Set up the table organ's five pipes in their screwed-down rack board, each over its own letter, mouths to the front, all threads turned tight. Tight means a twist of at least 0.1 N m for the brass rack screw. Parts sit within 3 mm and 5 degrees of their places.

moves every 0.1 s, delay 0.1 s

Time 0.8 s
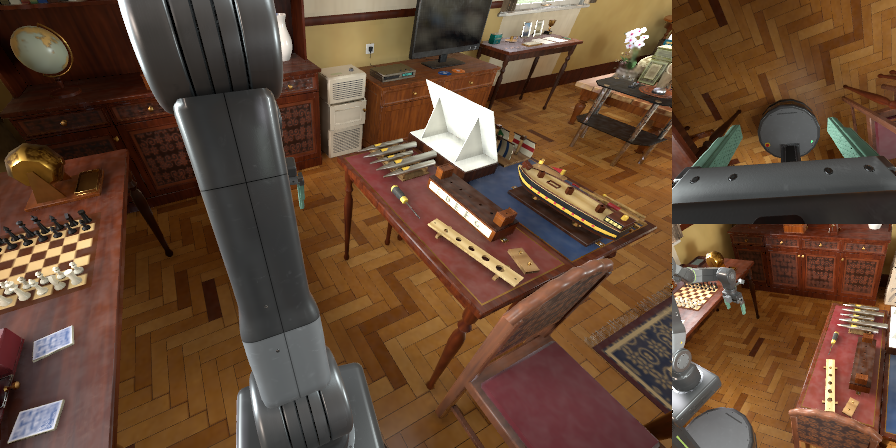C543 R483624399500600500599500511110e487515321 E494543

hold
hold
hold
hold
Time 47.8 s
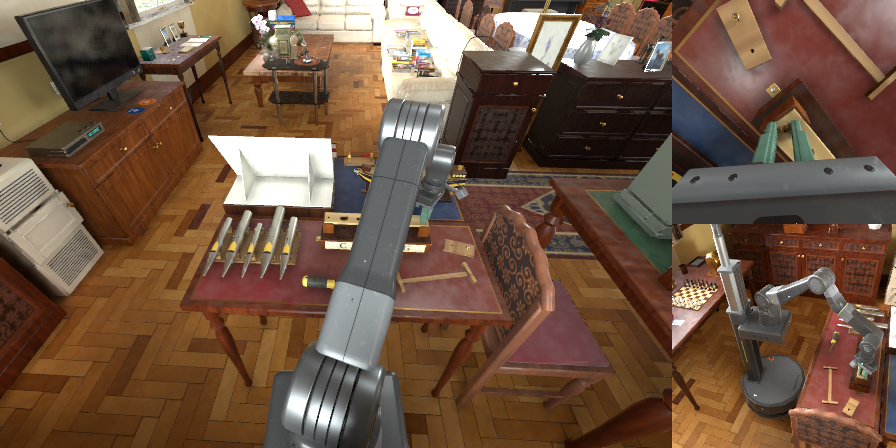C543 R575673439500600500460500409017e534562374 E500543

R499499499500442500500
R499499499500442500500
R499499499500442500500
R500499499500443500500
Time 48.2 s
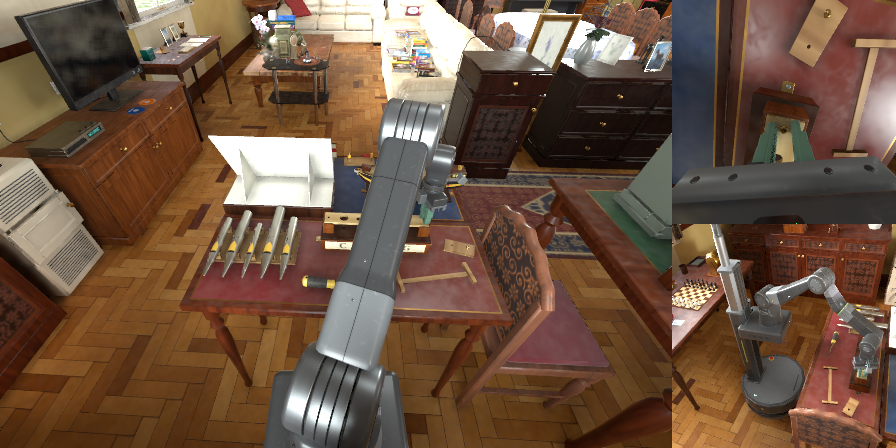C543 R575673439500600500546500411017e534562374 E500543

R500499499500443500500
R499499499500442499500
R499499499500442499500
R499499499500442500500
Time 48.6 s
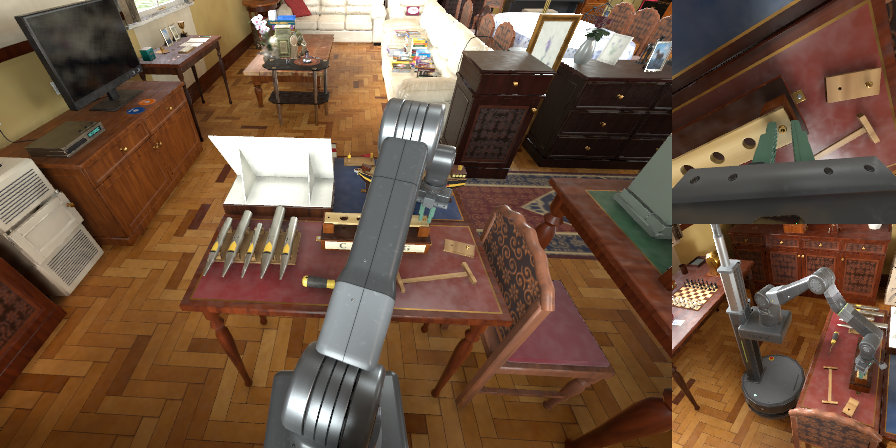C543 R576673439500600500598500479017e534562374 E500543

R499499499500442500500
R499499499500442500500
R499498499500442500500
R499499499500442500500
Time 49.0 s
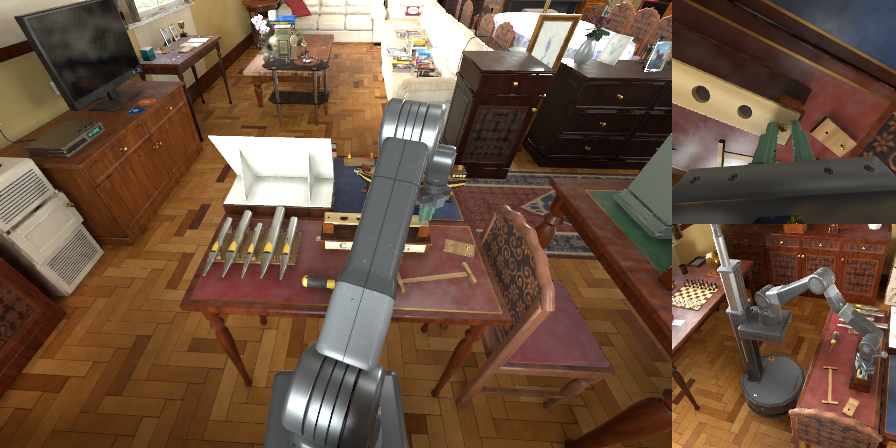C543 R575673439500600500577500563017e534562374 E500543

R499499499500442499500
R499499499500442499500
R499499499500442500500
R499499500500442500500
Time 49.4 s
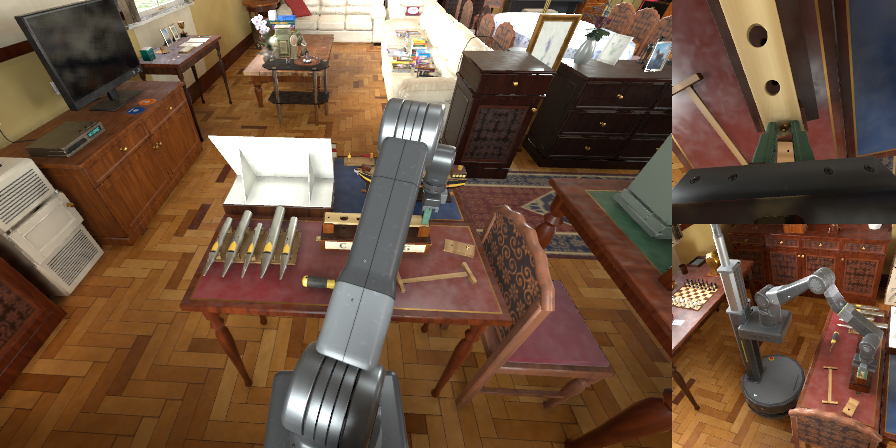C543 R575673439500600500499500600017e534562374 E500543

R500499499500442500500
R499499499500442500500
R499499499500447500482
R499499499500467500500
